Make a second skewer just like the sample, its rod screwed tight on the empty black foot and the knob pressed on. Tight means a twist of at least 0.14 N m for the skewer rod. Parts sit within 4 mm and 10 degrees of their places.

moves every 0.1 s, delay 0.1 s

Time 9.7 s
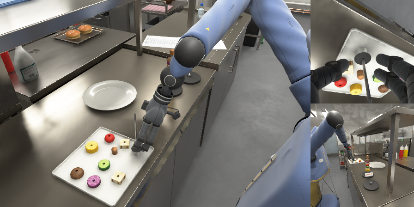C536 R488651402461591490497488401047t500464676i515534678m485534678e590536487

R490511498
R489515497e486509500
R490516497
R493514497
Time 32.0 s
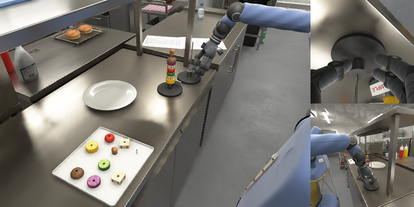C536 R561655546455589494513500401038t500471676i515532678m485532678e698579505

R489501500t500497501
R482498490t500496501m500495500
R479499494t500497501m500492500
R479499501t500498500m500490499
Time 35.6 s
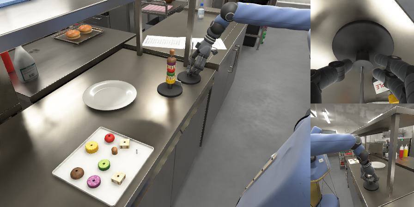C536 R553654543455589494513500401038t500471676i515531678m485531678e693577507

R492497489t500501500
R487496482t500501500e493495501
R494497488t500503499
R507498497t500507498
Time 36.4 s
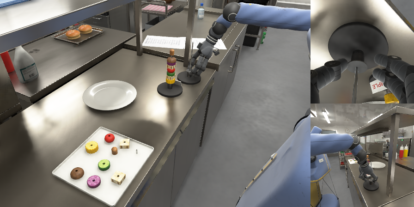C536 R558654540455589495513500401046t500463677i515531678m485531678e698578505

R513501514t500514497
R507503533
R498503523t500501500e490495503
R489501500t500494501e489495503
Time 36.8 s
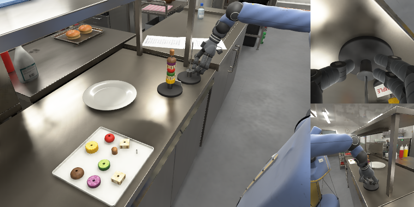C536 R560655548455589493514499401037t500475675i515531678m485537678e697579505

R483498491t500493502m500493500e488496504
R479498494t500494501m500492499
R479498501m500490499
R481498502m500488498
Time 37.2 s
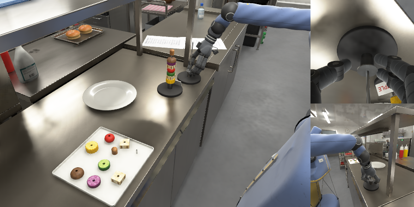C536 R552655546456590494514500401046t500467676i515534679m485538679e691576507

R488496486m500487498
R494494471m500489498
R504494477m500498499
R512496494m500504500
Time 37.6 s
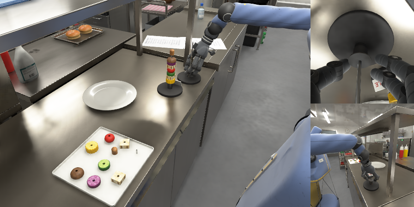C536 R550654539455589495513501401045t500461677i515532678m485527677e691576507

R516499501m500505501
R518499499t500508499m500504501e515504495
R518498494t500509499
R517498494t500511498
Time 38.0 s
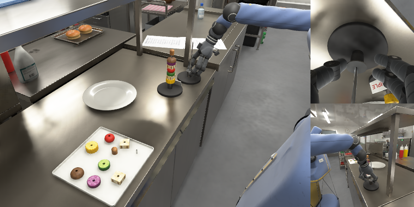C536 R557654540455589494513500401049t500460678i515532678m485531678e697578505

R514501514t500512498
R508503533t500511498
R498503523t500502500
R489501500t500497501
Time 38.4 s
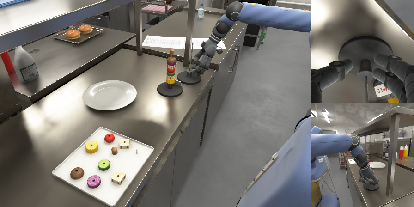C536 R560655547455589493514499401040t500472676i515532678m485538679e697579506

R483499492t500495501
R480499495m500492499
R479499501m500490499e483491504
R480498502m500488498e483492504
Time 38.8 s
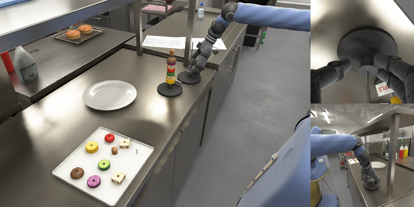C536 R553655546456589494514500401045t500467677i515532678m485539679e691577507

R487495486m500487498
R494493470m500489498
R504494477m500498500
R512496494m500504501
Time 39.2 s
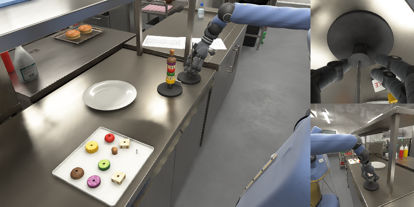C536 R550654539455589495513500401045t500461678i515532678m485527677e691576507

R516498501t500505499
R518499500t500508498
R518498494t500509498m500502500
R518499494t500511498
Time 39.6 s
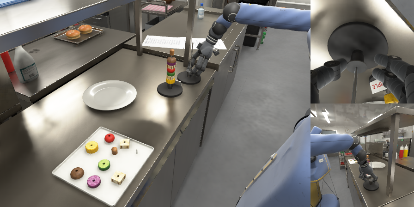C536 R556654540455589494513500401048t500460678i515532678m485531678e697579505

R514501514t500512498e506503498
R508503533t500511498e494498502
R498503523t500501500
R489501500t500496501
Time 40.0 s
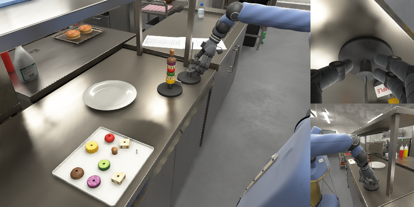C536 R560655548455589493514499401040t500472676i515532678m485537679e697579505

R482499492m500494499
R480498494m500492499
R479499501m500490499
R481498502t500499500m500488499
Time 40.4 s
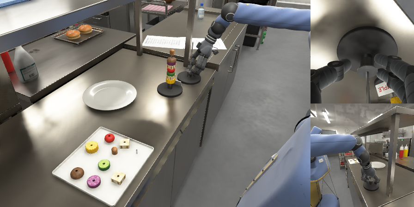C536 R552655546456590494514500401046t500468677i515534679m485538679e691577508

R487496486m500487498
R494493470m500488498e505499498
R504494477m500498499
R512496494m500504501
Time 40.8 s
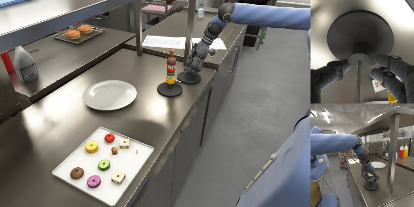C536 R550654539455589495513500401044t500462678i515532678m485526677e691576507

R516498501t500505499
R518498500t500508499m500504501
R518498494t500509498m500502500
R517499494t500511498
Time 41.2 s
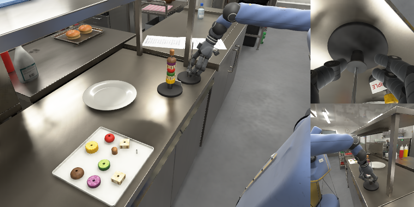C536 R558654539455589494513500401048t500461678i515532678m485531678e697579505

R514501514t500512497
R509503533t500511498e495500502
R498504523t500502500
R488501500t500497501
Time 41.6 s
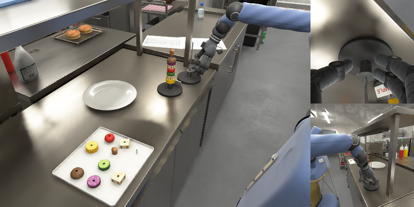C536 R560656547455589493514499401040t500472676i515532678m485538679e697579505

R482498491t500495501
R480498494m500492499
R479499501m500490499
R482498504501501499500m500489498
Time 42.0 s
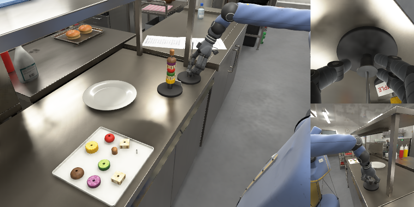C536 R552656546456590494514500401046t500468676i515534679m485538679e691577508

R494495495501501496500m500488498
R505492486502501493500m500488498
R507493487i500495499m500490498e496490498
R503496493501500498500i500499499
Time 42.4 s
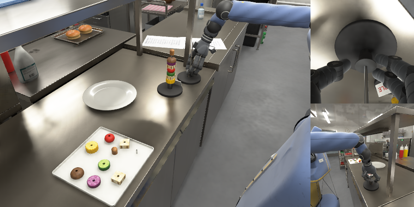C536 R553654543462592496513501401039t500467676i515532678m485527677e688573508

Rm500501500
Ri500501500
R500499499t500504500i500497500m500501501
Rt500505500m500501501
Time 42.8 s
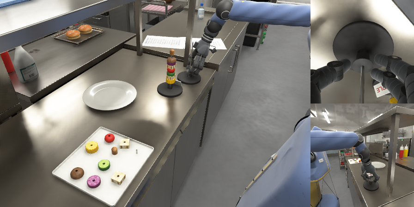C536 R553654543462593496513501401037t500469676i515530678m485528678e687572507

Ri500496500m500501500
Rt500500501i500496500m500501500
Rt500499500i500496500
R499499498499500499500i500496501
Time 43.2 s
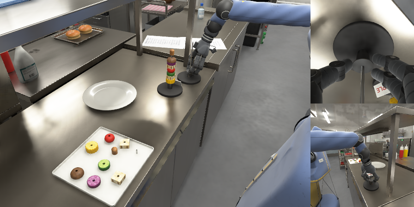C536 R553654543463593496513500401035t500470677i515525678m485528678e687572507

R499500498499501499500i500496500
R499500498500502500500i500496500
R500499499500504500500i500495500
R501498498500507500500i500495500
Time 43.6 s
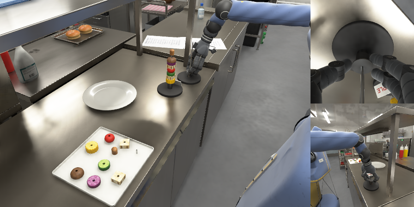C536 R553655543463593496508499400033t500469677i515522678m485528678e687572508

R500498498500510500500t500503499i500498499m500499500
R500498498500514500500t500509498i500495498m500495499
R499498497500517500500t500511497i500494497m500493498
R499498497501519500500
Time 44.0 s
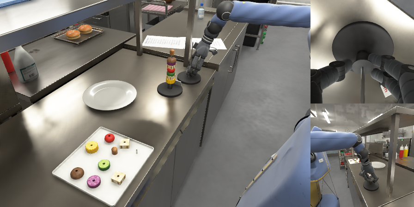C536 R553655543463593503490499401029t500472676i515519677m485526677e688574508

R499497497501519500500t500511496i500492497m500492498e500498499
R500497497500519500500t500513496i500492498m500491498
R499497497500519500500t500515495i500491497m500489497
R499496497500519499500t500517494i500490497m500488497
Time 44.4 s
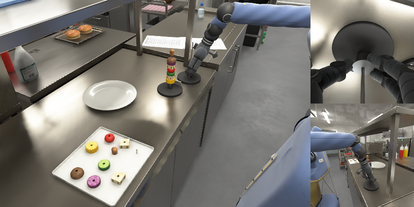C536 R553655542466593515459499409026t500473676i515518677m485525677e688573507

R499496497500519499500t500519493i500489496m500487496
R499496497501518500500t500520493i500488496m500486496
R499496497501516500500e492494501
R499496497500512500500t500520492e492493500
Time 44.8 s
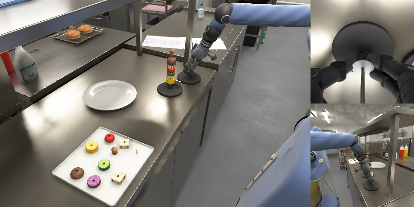C536 R553655542471593522438499421025t500473676i515516676m485525677e684570508

R499496498500509500500
hold
R499496499501502499500i500491497
hold
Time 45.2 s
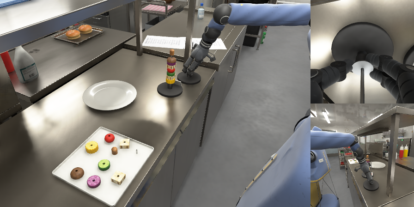C536 R553655542472593524434499425025t500473676i515516676m485525677e683569508

hold
Rt500510497i500496499m500493498
Rt500501500i500499500m500499500
Rt500499500i500502500m500501500
Rt500498500i500503500m500503500
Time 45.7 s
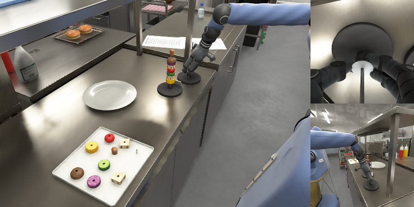C536 R552655542472593524434500425029t500471677i515517677m485526677e683569508

Rt500497499i500504500m500504500
Rt500493499i500513500m500508500
R500497499t500491499i500518500
Rt500493500i500518500
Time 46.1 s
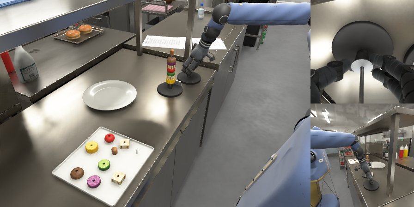C536 R552654542472593524434500425047t500463676i515531677m485534677e682568508

Rt500498501i500508501
Rt500501501m500501501
Rt500502500i500498501
hold
Ri500499500
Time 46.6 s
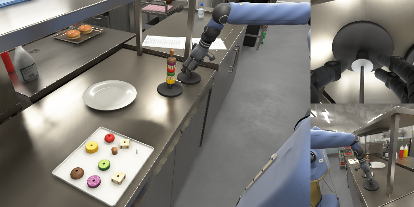C536 R552654542472593524434500425050t500463676i515535678m485535678e682568508

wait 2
R501498499500493501500
R501498500501486501500
R501498500501484501500
R500498499500484500500
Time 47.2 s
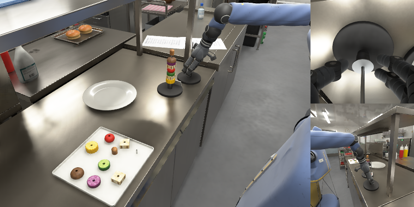C536 R553654542469593521444500417049t500463676i515535678m485535678e686571508

R500498499500484500500
R500498500500484500500e508504499
R500498500500484500500
R500498499500484500500
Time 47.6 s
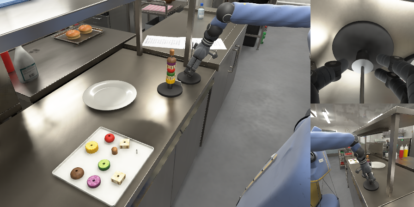C536 R553654543465593513465500406049t500463676i515535678m485535678e688572507

R500499499500483501500
R500498500500483501500
R501498500500484500500
R500498500500484500500
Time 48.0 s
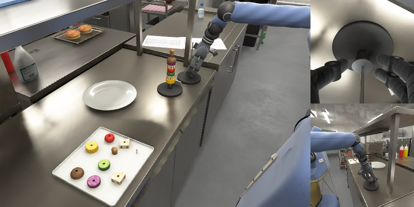C536 R553654543462593504490500401049t500463676i515535678m485535678e689574508

R500498500500484500500e496498501
R500498499500485500500
R500498499500491500500
R500499499
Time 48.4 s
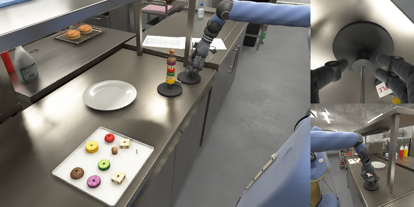C536 R553654543463593495512500401049t500463676i515535678m485535678e687573508

hold
hold
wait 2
Rt500505500i500495500m500494500
hold
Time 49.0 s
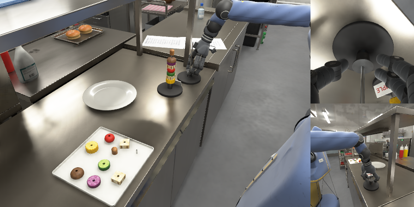C536 R553654543463593495513500401049t500463676i515535678m485535678e687573508

Rt500505500i500495500m500494500
Rt500505500i500495500m500494500
Rt500505500i500495500m500494500
Rt500505500i500495500m500494500
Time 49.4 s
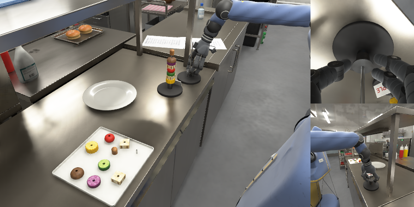C536 R553654543463593495513500401035t500470677i515528678m485527679e687573508

Rt500499500i500495500m500499499
Rt500499500i500495500
Ri500495500m500500499
Ri500495500
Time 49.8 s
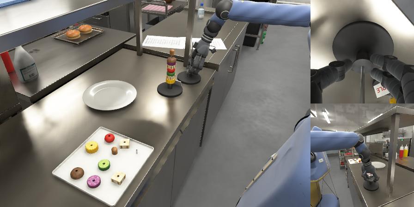C536 R553654543463593495513500401033t500470677i515523678m485527678e687573508

R500498498501501500500t500504499i500498499m500497499
R500498498501503500500t500512496i500492497m500491497
R500498498500506500500t500519494i500488495m500486496
R500498498500509500500t500518494i500487495m500486496
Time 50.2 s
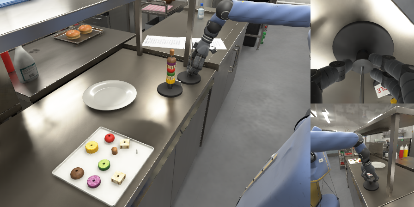C536 R553655543462593498506500400027t500473676i515520677m485525677e688573508

R500497497500512500500t500515495i500490497m500488497
R500497497500516500500t500517494i500489496m500487496
R500497497500518500500t500519493i500489496m500485496e502500499
R500497497500519500500t500520492i500488495m500484495
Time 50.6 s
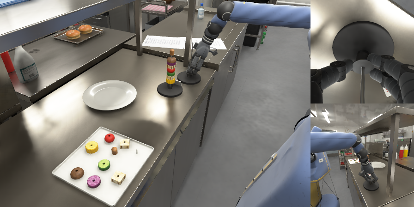C536 R553655543463593505487500401026t500473676i515518676m485525677e689574507

R499496497500520500500i500490497
R498496497500520500500t500521492i500490497m500482494
R498495498500520500500
R498495498501520500500e492493500
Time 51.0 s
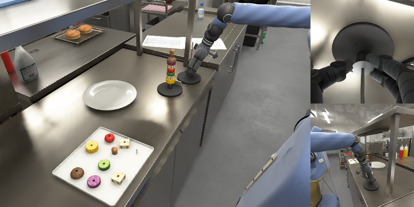C536 R553655542466593516456499410024t500474676i515515676m485526678e688573508

R498495498501519500500
R498495498501518500500i500493498m500480494
R499495499501515500500
R499495499501511499500
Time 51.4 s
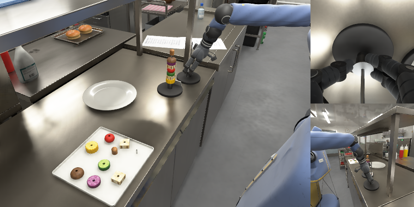C536 R553655542470593523439499421024t500474676i515514676m485527678e685571508

R499495499501507499500
R498495500501504500500
R499495500i500495498m500478492
hold
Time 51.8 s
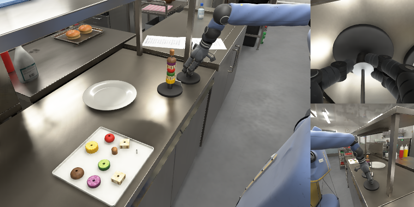C536 R553655542472593524434499425024t500474676i515514676m485528678e683570508

hold
Rt500510497i500498499m500488497
Rt500500499i500499500m500500501
Rt500498500i500502500m500501500
Rt500497500i500503500m500502500
Rt500497500i500504500m500503499
Rt500492500i500513500m500507499
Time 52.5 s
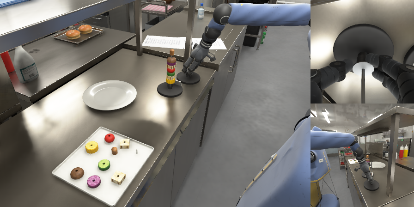C536 R553655542472593525434500425031t500471676i515518677m485531679e683569508

Rt500491500i500520500m500508499
Rt500494500i500521500m500504499
Ri500511501
Ri500502501m500499500
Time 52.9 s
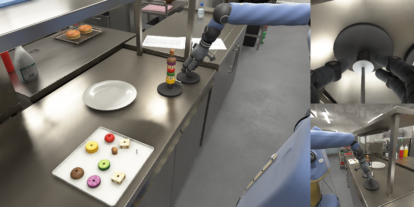C536 R552654542472593525434500425052t500463676i515538677m485537678e683569508

hold
Ri500497500
Rm500499500
Ri500499500
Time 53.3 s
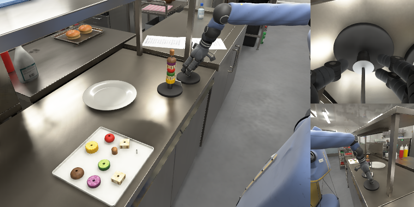C536 R552654542472593525434500425050t500463676i515536678m485536678e683569508

hold
R504497495m500500501
R513494487m500501500
R520490476e521501493
R522488464
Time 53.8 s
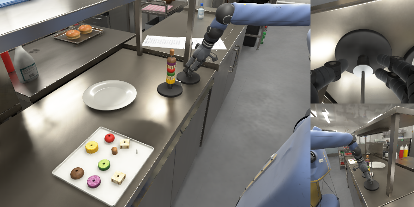C536 R557653537472593525433500425050t500463676i515536678m485536678e688570506

R513489455i500501500
R497493450
R484496448499499498500e480485502
R479498448e473480502
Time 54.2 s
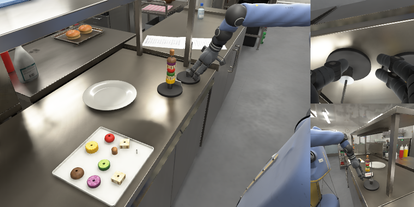C536 R557650517472592526434501425051t500463676i515536678m485537678e687566505

R476497448m500499500e469477501
R474496449e464479502
R471496452498499500500e461480501
R468497454e458480500
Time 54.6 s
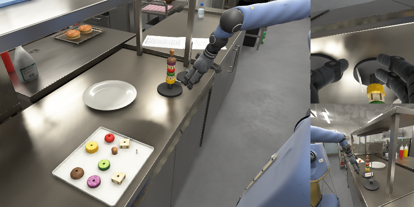C536 R546649496472593525434501425051t500463676i515536678m485536678e671555505

R465498456498499500500e455480499
R462497458498499501500e452483498
R460497461e452486497
R460497462499498501500e451487495
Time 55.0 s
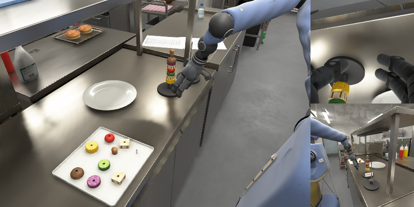C536 R528648477472593523435499424051t500463676i515536678m485536678e649545504

R459497462499498501500e450488493
R459497462498498501500e451489491
R460497462
R460497462499499501500
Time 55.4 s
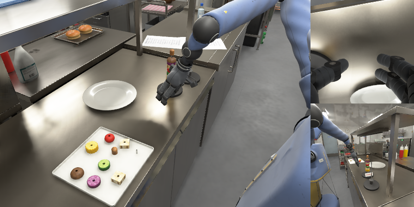C536 R510647461471593521436497423051t500463676i515536678m485536678e625539499

R460497462499499501500e453494487
R460497462499498501500e454494485
R460496462499498502500e456496484
R459497462e455497482
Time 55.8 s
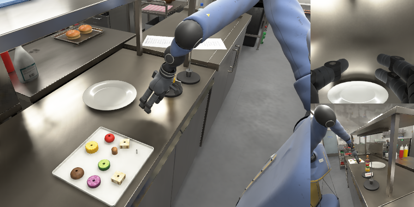C536 R492646445469593519438496422051t500463676i515536678m485536678e603535492

R460498463499499501500e456499481
R460497462499499501500e457500480
R460497462499499501500e458501479
R460498462499499501500e459501477
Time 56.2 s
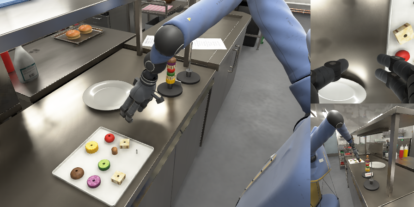C536 R476646432469593518439495421051t500463676i515536678m485536678e583534481

R460497462499498502500e461502476
R459497462499498502500e462503475
R460497462e463504473
R460497462499499501500e463505472
